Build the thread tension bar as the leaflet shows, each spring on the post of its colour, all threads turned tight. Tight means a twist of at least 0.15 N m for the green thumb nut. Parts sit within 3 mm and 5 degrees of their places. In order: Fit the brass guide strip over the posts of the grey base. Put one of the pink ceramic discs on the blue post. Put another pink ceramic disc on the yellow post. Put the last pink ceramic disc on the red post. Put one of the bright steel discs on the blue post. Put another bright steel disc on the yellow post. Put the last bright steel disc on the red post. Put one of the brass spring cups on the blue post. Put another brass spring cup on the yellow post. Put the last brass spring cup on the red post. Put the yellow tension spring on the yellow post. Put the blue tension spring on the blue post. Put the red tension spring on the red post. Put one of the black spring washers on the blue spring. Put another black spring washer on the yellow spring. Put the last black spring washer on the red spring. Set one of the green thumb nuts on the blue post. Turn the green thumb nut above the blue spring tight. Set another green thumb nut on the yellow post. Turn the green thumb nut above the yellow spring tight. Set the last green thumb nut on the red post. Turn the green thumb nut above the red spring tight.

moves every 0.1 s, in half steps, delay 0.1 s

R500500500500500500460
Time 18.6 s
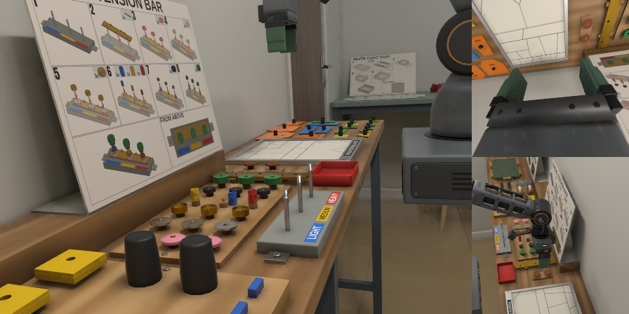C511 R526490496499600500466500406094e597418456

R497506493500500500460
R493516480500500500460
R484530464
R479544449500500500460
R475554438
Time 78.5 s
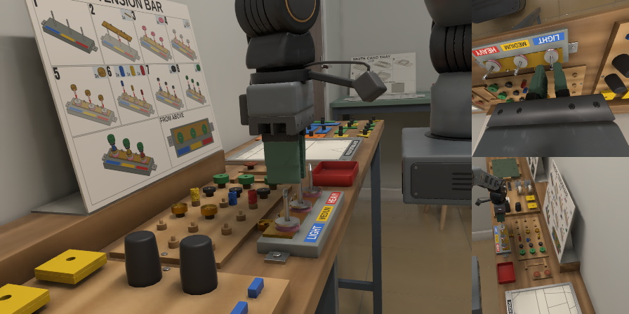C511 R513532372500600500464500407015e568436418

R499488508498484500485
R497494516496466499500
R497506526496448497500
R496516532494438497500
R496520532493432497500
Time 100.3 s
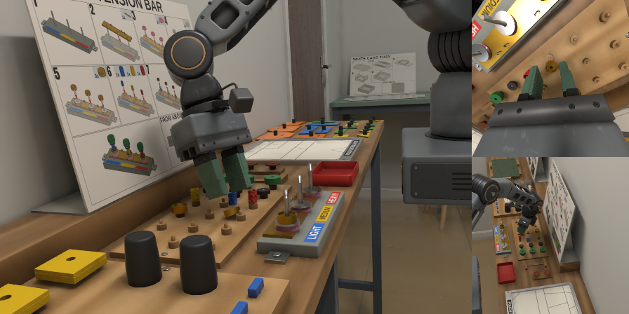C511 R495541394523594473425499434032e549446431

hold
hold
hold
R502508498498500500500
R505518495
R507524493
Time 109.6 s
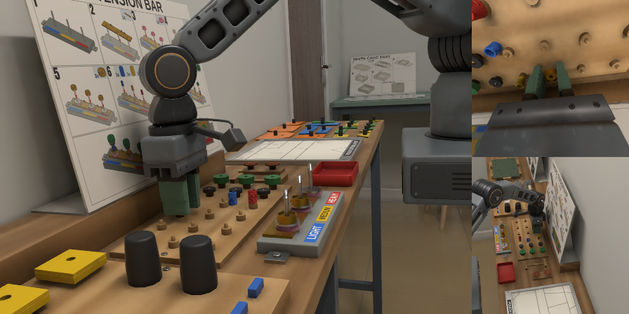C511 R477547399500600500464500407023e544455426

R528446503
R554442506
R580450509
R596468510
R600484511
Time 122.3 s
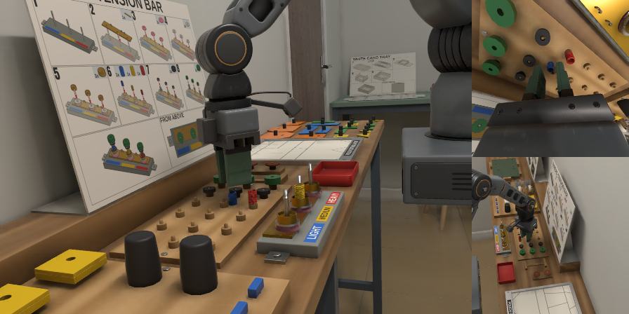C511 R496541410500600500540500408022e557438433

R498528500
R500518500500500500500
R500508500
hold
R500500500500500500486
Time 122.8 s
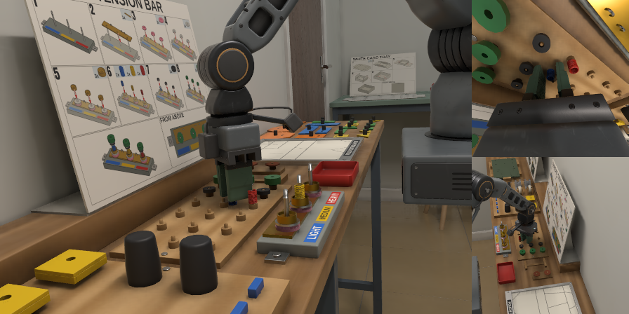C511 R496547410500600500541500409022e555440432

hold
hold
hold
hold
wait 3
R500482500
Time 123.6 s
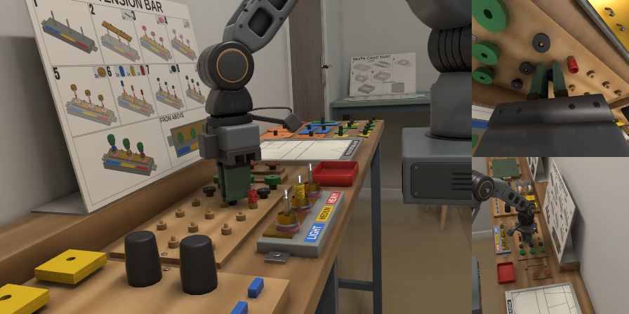C511 R496547410500600500541500409012e555440432

R503460496500502500500
R508442481500512500500
R514436466500522500500
R521446451500528500500
R527464442500532500500
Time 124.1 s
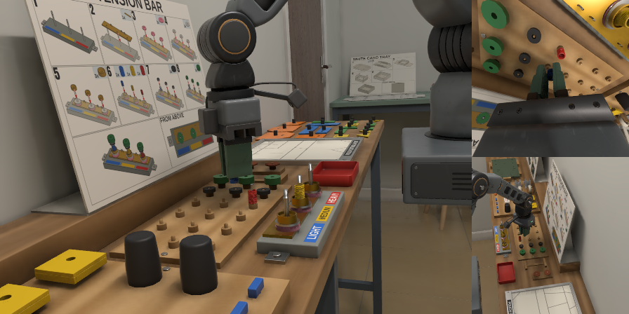C511 R498536406500600500532500405012e561435432

R528480440500536500500
R528488440500536498500
R526492440500536500500
R526498440500536500500
R528500440500536500500
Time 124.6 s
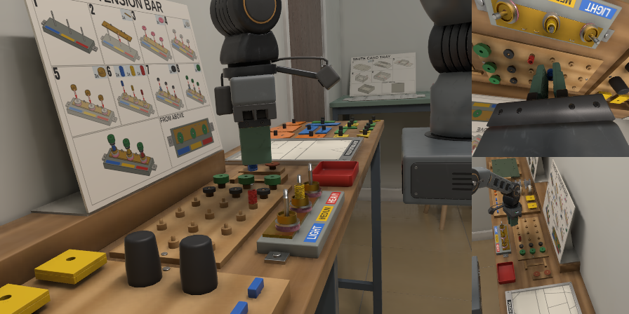C511 R505529389500600500499500400012e566433426

R527500442500534500500
R524500448500532500500
R521500455498528500500
R514500468498518500500
R507500483500510500500
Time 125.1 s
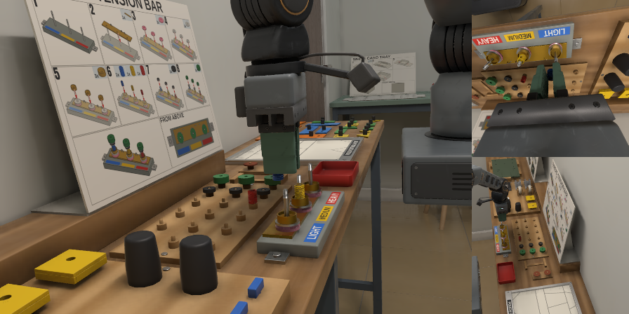C511 R513529374500600500468500405012e568435419

hold
R500500498
hold
hold
R500508502
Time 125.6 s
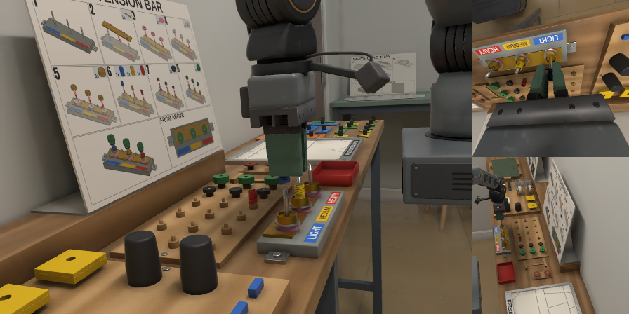C511 R514529372500600500464500407012e568435418

R502518502
R500524500
R500528498
R500532500
R500534502
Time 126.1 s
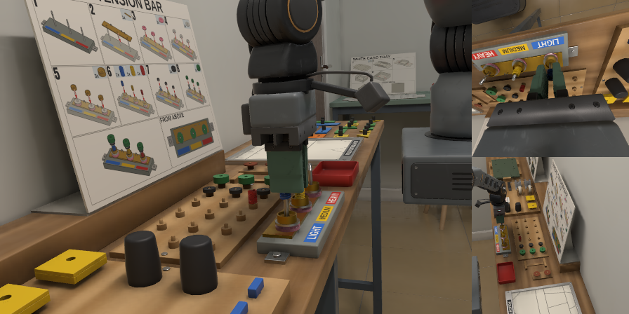C511 R514535372500600500464500407012e567437417

R500524502
R502514500
R500506500
R500502500
hold
hold
R500502500500500500510
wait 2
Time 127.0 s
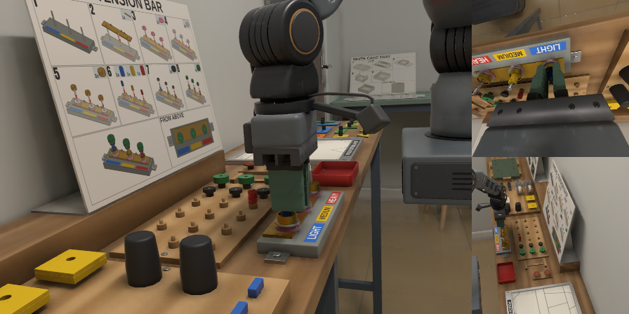C511 R514540372500600500464500407012e565439415

hold
hold
hold
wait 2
R500482500
R500464502
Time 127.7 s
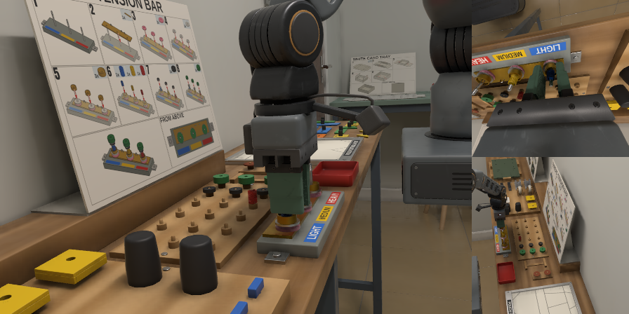C511 R514540372500600500464500407022e565439415

R495458513
R490464531
R483486558
R477510581
R473528589
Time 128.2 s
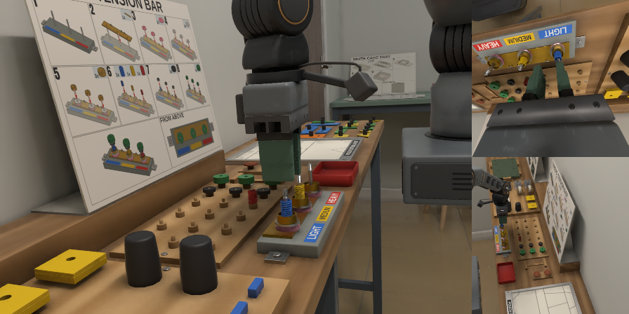C511 R511532379500600500464500407022e567435421

R474530587
R478526575
R483520556
R489514535
R494506519
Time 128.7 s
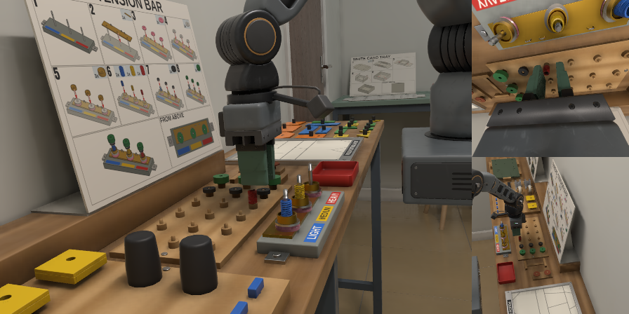C511 R505539400500600500464500407022e562435429

hold
hold
hold
R500516500
R500530500
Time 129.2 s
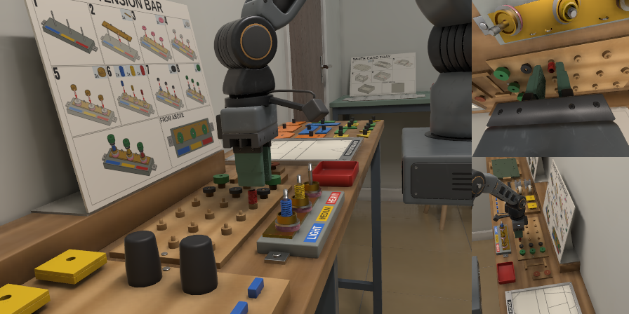C511 R504540403500600500464500407022e561435429

R498528498
R500516498
hold
R500502502
hold
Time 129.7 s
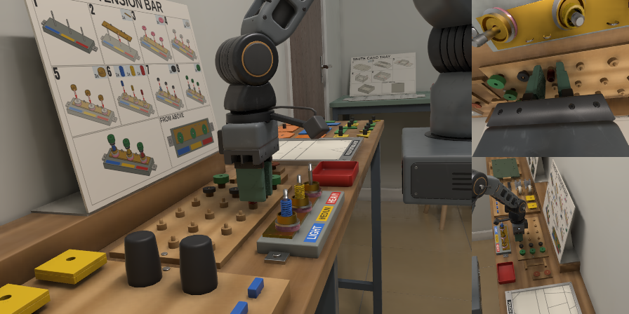C511 R504546402500600500464500407022e559437428

R500500500500500500486
hold
hold
hold
hold
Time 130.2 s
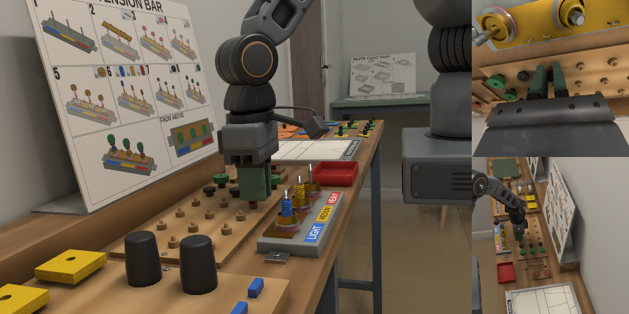C511 R504546402500600500464500407013e559437428

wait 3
R500482500
R502462500
R518444501
R536434503
R562448506
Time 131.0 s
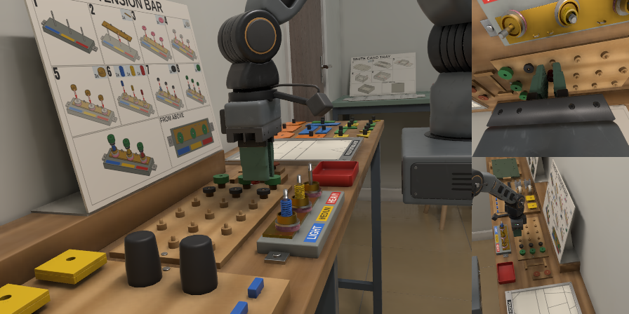C511 R506536403500600500464500407013e564433430

R580472507
R574488508
R558496507
R536500503
R520500500
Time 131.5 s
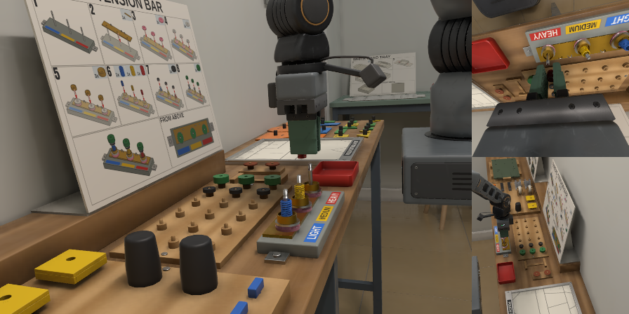C511 R525530405500600500464500407013e580424435

hold
hold
hold
R500510502
R500518500
R500524500
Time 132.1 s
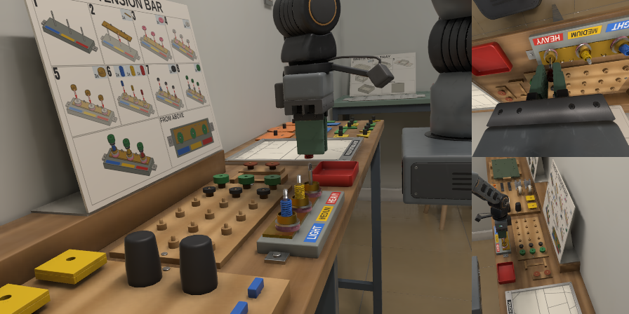C511 R526531405500600500464500407013e580424435

R500528500
R502532500
R500534500
R500526500
R500514500
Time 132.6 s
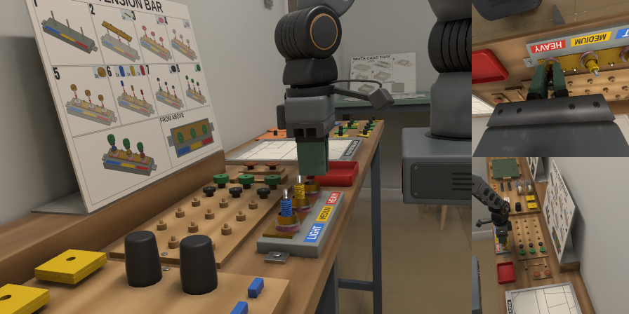C511 R526539404500600500464500407013e575426432

hold
hold
R500502500500500500510
R500502500500500500509
hold
hold
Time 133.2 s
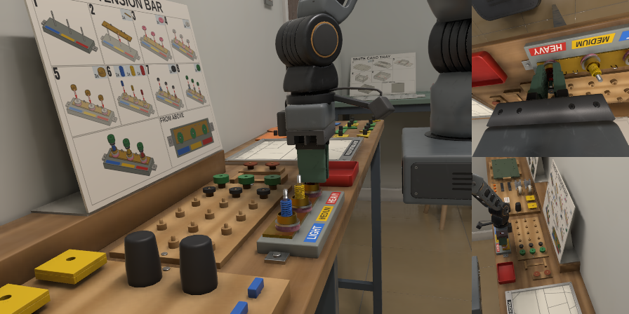C511 R526541404500600500464500407013e574427432

hold
hold
hold
hold
R500484502
R497472504500500500508
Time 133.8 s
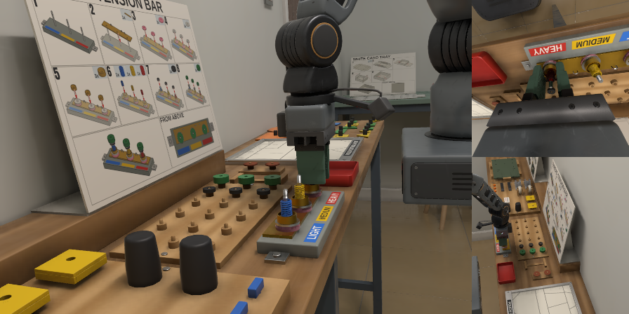C511 R526541404500600500464500407022e574427431

R484476509
R466488518
R450506529
R440518538
R445520534
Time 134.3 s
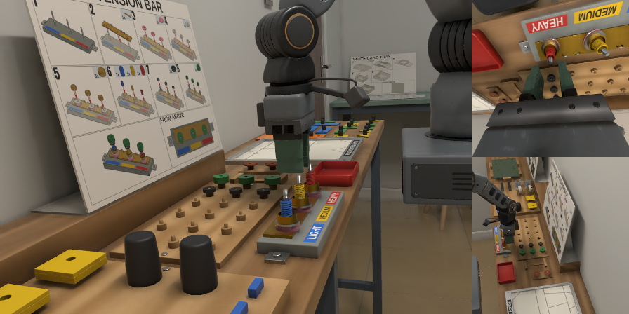C511 R517538410500600500464500407030e572427434

R457516524
R475508516
R486504510500500500500
R493502503
R498500500
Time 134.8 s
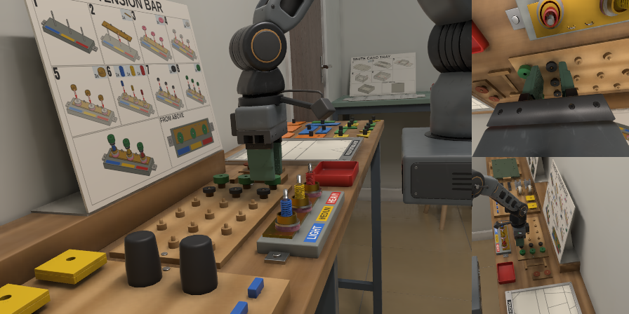C511 R509541415500600500464500407030e565431435

hold
hold
R500512500
R500522500
R498526500
R500526500
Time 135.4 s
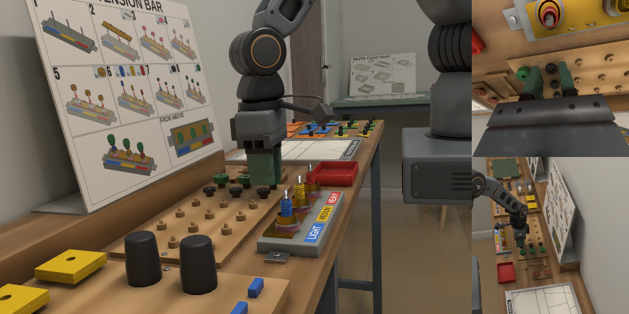C511 R508544415500600500464500407030e562433434

R500520500
R500512502
hold
R500500500
R500500500500500500484
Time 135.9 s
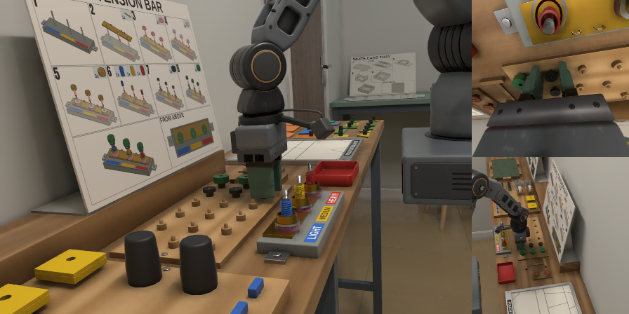C511 R508548415500600500464500407030e560435434

R500500500
hold
hold
hold
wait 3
R500484500500500500490
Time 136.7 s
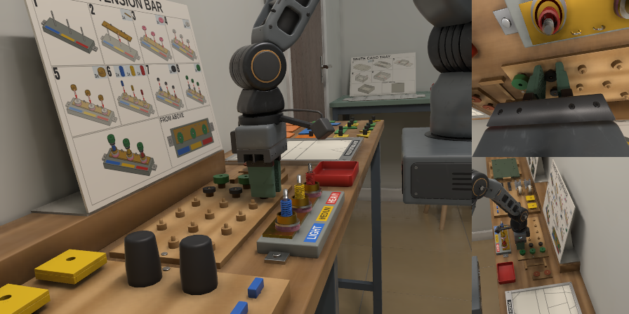C511 R508548415500600500464500407021e560435434

R501466496
R504448480
R504440458
R506450436
R509466418
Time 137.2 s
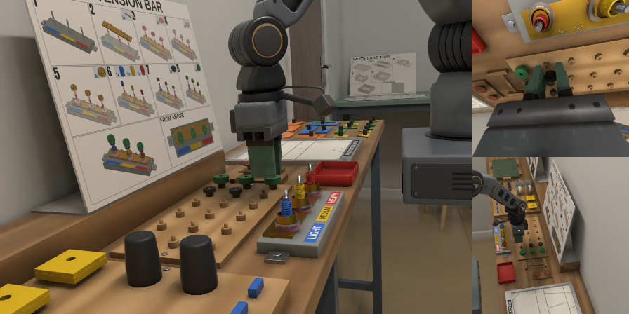C511 R509538410500600500464500407021e566431434

R511482408
R510492404
R509498408
R510500412
R509500428
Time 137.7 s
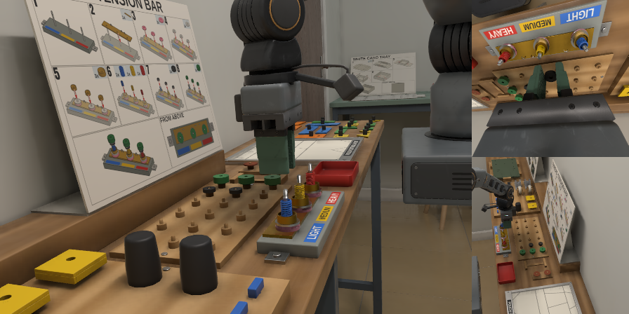C511 R512532385500600501464501407021e568433424

R506500446
R504500466
R501500482
hold
R500500500
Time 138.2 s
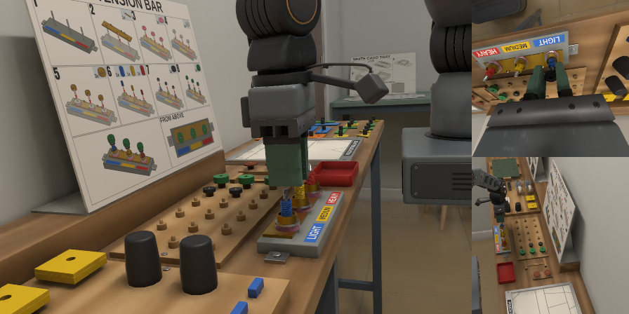C511 R514532372500600500464500407021e567436417

hold
hold
R500508500
R500518500
R500522500
R500522502
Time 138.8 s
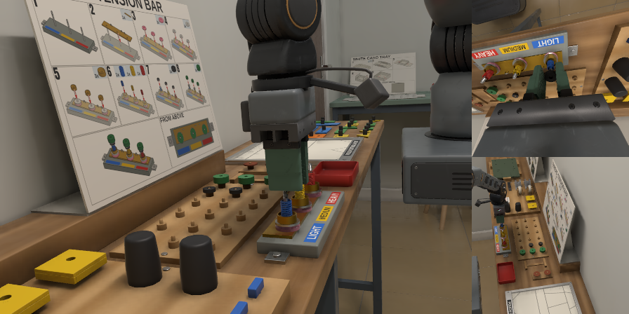C511 R514535372500600500464500407021e566438416

R500516502
R500510500
R500506500
hold
hold
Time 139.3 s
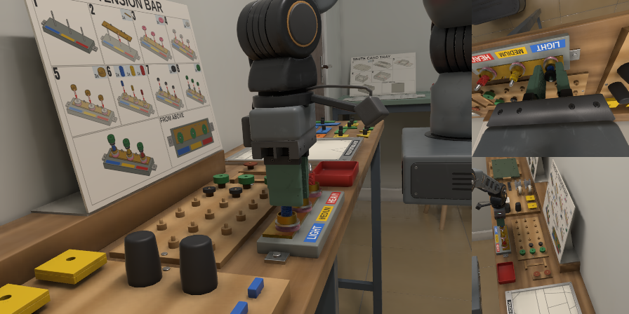C511 R513538372500600500464500407021e565439416

R500500500500500500510
R500500500500500500509
hold
hold
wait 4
R500486500
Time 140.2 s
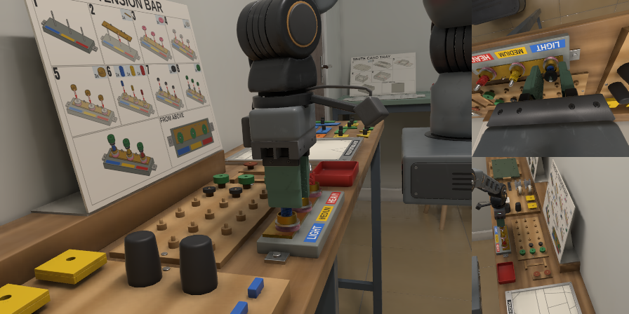C511 R513538372500600500464500407030e565439416

R499472506
R493474525
R485488550
R474502574
R469510590
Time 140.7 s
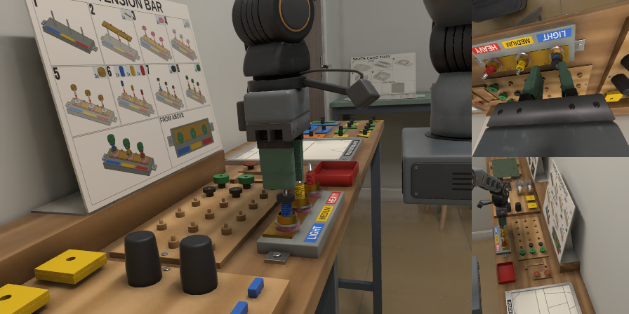C511 R512534378500600500464500407030e566436420

R467516598
R467518600
R467518598
R468518594
R475516581
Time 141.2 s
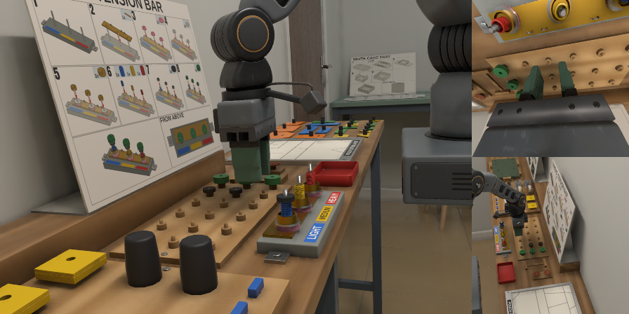C511 R501538407500600500464500407030e561435433

R480512561
R487508538
R492504519
R499500508
R500500502
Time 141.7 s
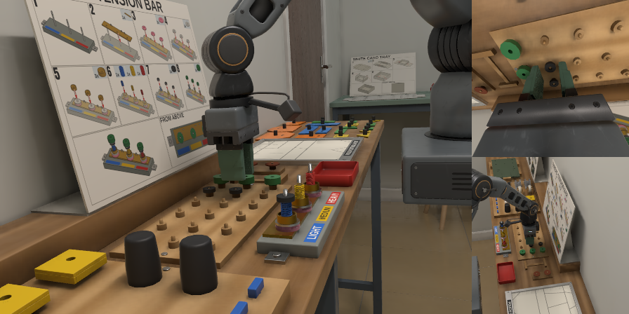C511 R497541419500600500464500407030e558436437

hold
hold
R500510500
R500522500
R500526500
R500526500
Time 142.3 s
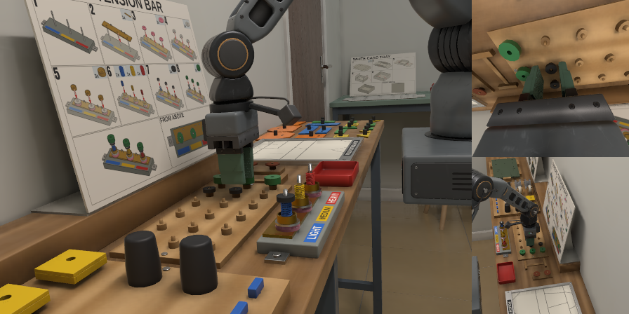C511 R497543419500600500464500407030e557437436

R500518500
R498510500
R500506500
hold
hold
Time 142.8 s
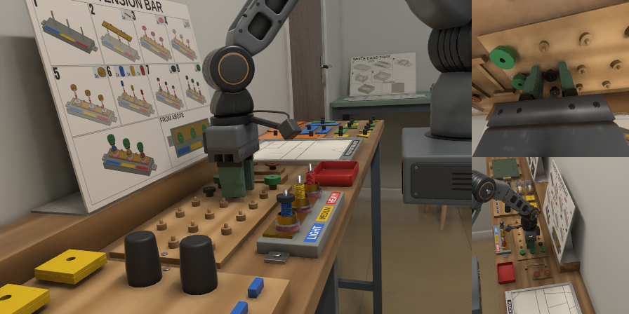C511 R497548419500600500464500407030e555439436

R500498500498500500484
hold
hold
hold
hold
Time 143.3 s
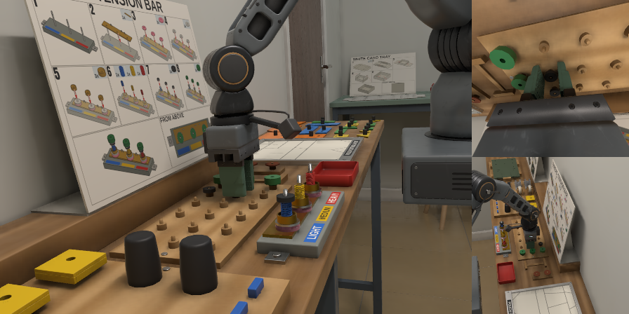C511 R497548419500600499464500407022e555439436

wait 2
R500500502500500500490
hold
R500500500
hold
R500498500
R500482500
R503462496
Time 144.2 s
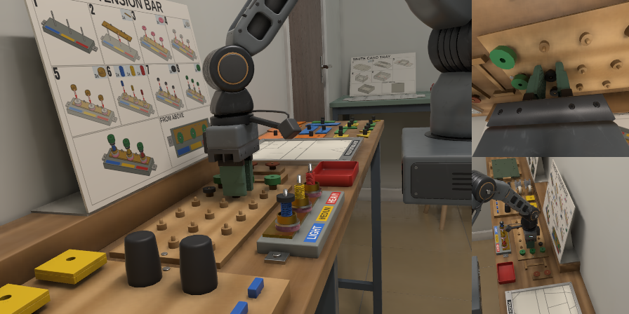C511 R497548419500600500464500407021e555439436

R516444479
R530436457
R546450437502500500500
R555472425
R560486418
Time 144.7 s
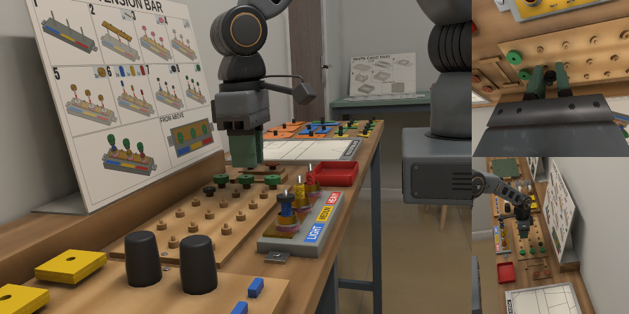C511 R503534410500600500464500407021e565431434

R558496419
R550500430
R539500446
R525500466
R514500482
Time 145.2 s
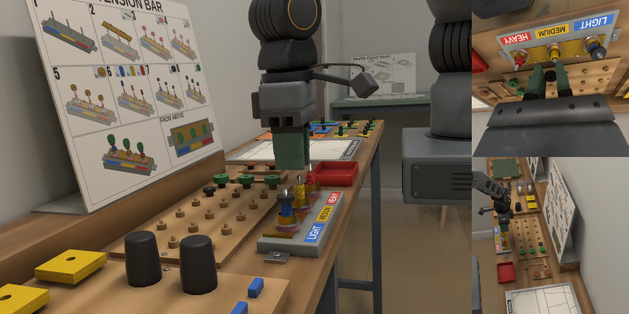C511 R519532390500600500464500407021e573429427

R505500493
hold
hold
R500508500
R500518500
